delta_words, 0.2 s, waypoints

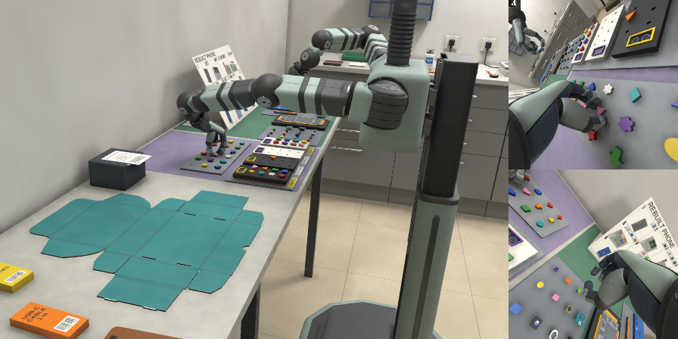R 109 446 1810, 0 100 -1, -96 0 27, 5, tips 14 26 91, 15 52 92, 5 37 62, -9 33 55. L -104 543 1543, 1 100 0, -71 1 -70, 20, tips 12 -23 104, 20 -56 105, 5 -56 105, -9 -33 55. Base. Camera 557, 1 36 93, 100 -4 0

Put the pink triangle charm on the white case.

R right 0 tipaway 0 open 1t500500500i500500500m500500500r500500500 L down 2 ccw 1 close 12t500494500i499508500m500506500r500500500 B500500500
